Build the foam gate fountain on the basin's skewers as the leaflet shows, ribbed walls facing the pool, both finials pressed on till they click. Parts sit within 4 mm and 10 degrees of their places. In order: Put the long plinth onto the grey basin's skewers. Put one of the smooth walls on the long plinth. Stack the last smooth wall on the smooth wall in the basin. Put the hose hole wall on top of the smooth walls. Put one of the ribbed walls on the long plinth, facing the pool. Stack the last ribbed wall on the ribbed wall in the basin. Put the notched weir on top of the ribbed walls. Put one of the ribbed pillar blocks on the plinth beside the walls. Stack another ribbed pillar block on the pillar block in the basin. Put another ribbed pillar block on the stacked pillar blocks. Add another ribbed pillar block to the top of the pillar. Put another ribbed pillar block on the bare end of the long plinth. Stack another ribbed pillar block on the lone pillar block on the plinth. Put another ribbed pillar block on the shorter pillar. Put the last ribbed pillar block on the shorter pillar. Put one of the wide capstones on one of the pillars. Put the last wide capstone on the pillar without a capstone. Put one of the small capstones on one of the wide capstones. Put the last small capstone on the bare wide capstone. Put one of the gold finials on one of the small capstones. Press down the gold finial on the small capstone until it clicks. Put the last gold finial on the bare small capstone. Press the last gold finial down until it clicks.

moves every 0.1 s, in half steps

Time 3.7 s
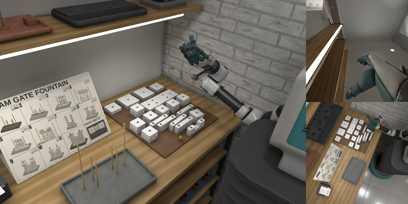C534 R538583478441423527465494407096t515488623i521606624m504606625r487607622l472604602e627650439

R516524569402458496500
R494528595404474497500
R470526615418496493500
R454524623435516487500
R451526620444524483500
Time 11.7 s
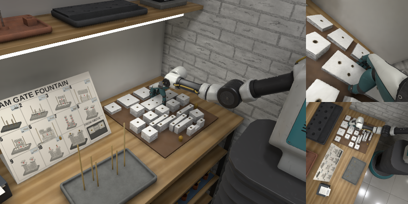C534 R517686530500600500428500570070t515505625i521589625m504589625r487589621l473587609e586623454

R500472496t500520499
R501456497i499488500
R501448497
R501444497
R499448498
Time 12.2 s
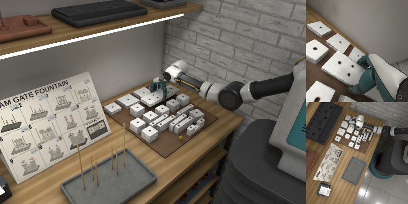C534 R517676530500600500428500570069t515504624i521588625m504589625r487589622l472585609e587625453

R499466498
hold
hold
hold
R513472484
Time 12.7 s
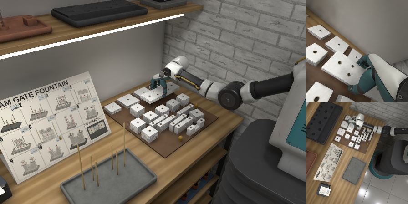C534 R517673530500600500428500570069t515504624i521588625m504589625r487589622l472585609e587625454

R529448469
R543428455
R548420447499500498500
R549414444
R551412444
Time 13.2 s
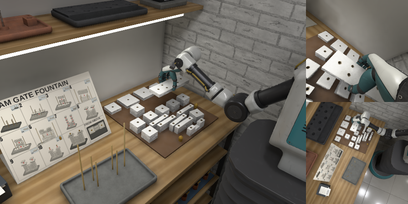C534 R528654519500600500428500570069t515504624i521588625m504589625r487589622l472586609e593634447

R552414445
R552416447t499520499i500488500r501497500
R546424452
R538438459
R520464475
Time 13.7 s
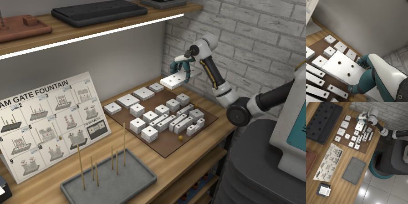C534 R539636509500600500429500570069t515504624i521588625m504589625r488589622l472586609e595637444

R506486489500500500500
hold
hold
hold
B498503503
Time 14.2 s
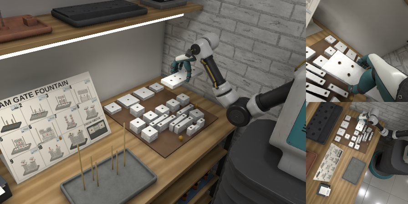C534 R540635508500600500429500570069t515504624i521588625m504589625r488589622l472586609e595637444

B493510507
R500494494 B488517512
B483524517
B479530522
B475535527
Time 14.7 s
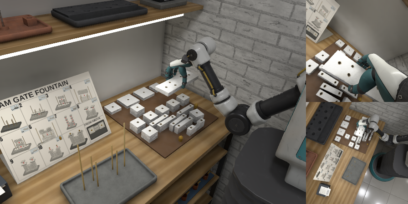C534 R531635489500600500424500566069t515504624i521588625m504589625r488589622l472586609e591637431

B472539530
B469543532
B467546534
B466547536
B465548537
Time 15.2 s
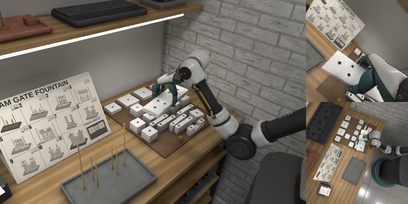C534 R517635450500600500417500556069t515504624i521588625m504589625r488589622l472586609e584637401

B465549537
B465548536
B467545534
B470541531
B474537528
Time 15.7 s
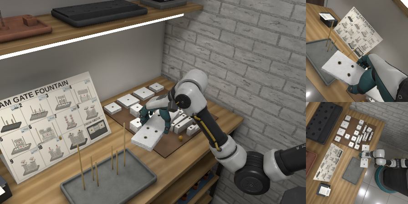C534 R509635409500600501411500545069t515504624i521588625m504589625r488589622l472586609e581637368

B478532524
B482526519
B486520514
B491513509
B496506505
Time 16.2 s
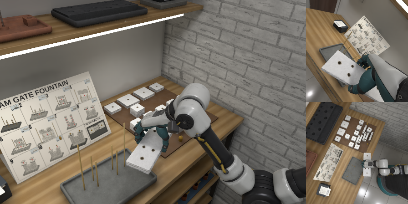C534 R506635390500600501408500540069t515504624i521588625m504589625r488589622l472586609e580637351

hold
hold
hold
hold
R502494493500500500500
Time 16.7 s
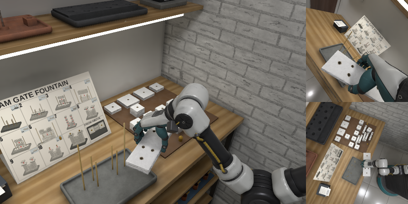C534 R506635390500600500408500540069t515504624i521588625m504589625r488589622l472586609e580637350

hold
R501496497
hold
hold
R501500497
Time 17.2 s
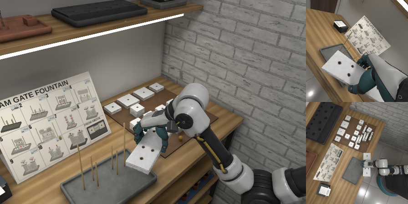C534 R506635390500600500408500540069t515504624i521588625m504589625r488589622l472586609e580637350

R501508497e501512502
R500522496m501495500r500497500e499526503
R501538497e499542503
R501546497e501550502
R501550497e503552503
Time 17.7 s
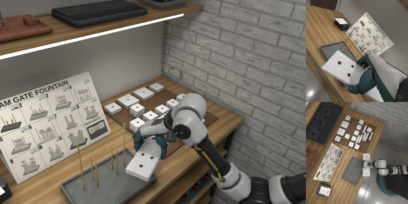C534 R506645390500600500408500540069t515504624i521588625m504589625r487589621l472586609e580645350

R501546497500500500500e499550503
R501540497e495548504
R501540497e495550504
R501542497e495550504
R501542497e495550504
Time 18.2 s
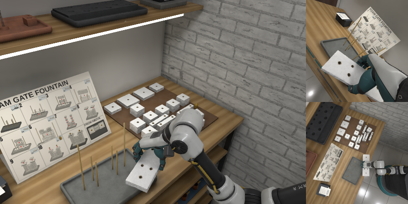C534 R506657390500600500408500540069t515504624i521588625m504589625r487589621l472586609e580658350

R501540497e495548504
R501538497e495546504
R501538497e495546504
R501538497e493548505
R501538497e493550505
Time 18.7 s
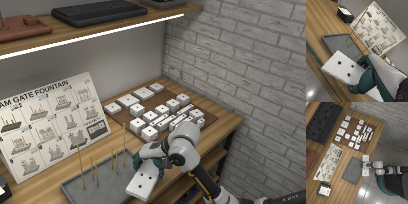C534 R506667390500600500408500540069t515504624i521588625m504589625r487589621l472586609e579671351

R501534497e491548506
R501528497e488544507
R503514497t501520499m500494500e486534508
hold
hold
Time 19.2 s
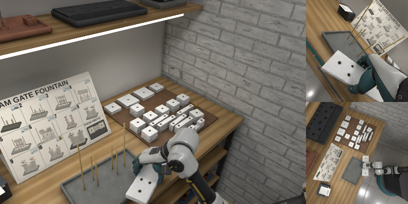C534 R506673390500600500408500540069t515504624i521588625m504589625r487589622l472586609e576680352

R501496497
hold
hold
R487472499500506500500
R471440498503512501500
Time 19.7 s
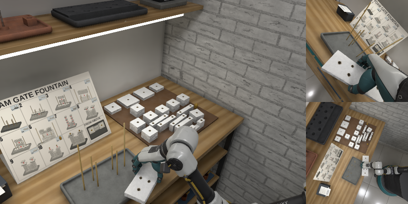C534 R505672390500600500409500541069t515504624i521588625m504589625r487589622l472586609e574679352

R456412498503518501500
R452402497503522501500
R447394497504522500500
R447392497504522500500
R447396497504522500500
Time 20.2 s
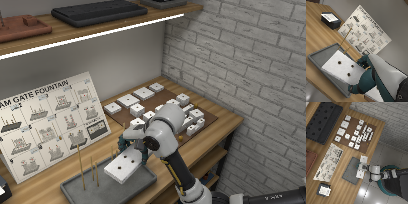C534 R491645390500600502419498559069t515504624i521588625m504589625r487589622l472586609e554660348

R442394501505524502500
R436404506503522503500
R427414511501520502500
R419446519499516503500
R417474524496512501500
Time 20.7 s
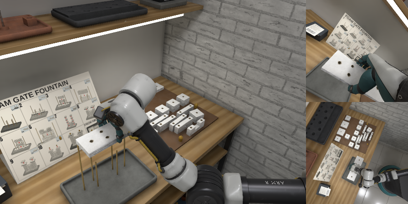C534 R474625392500600504430497571069t515504624i521588625m504589625r487589622l472586609e542633349

R432498523496508501500
R451506517498504501500
R475508508
hold
R501500497499500503500
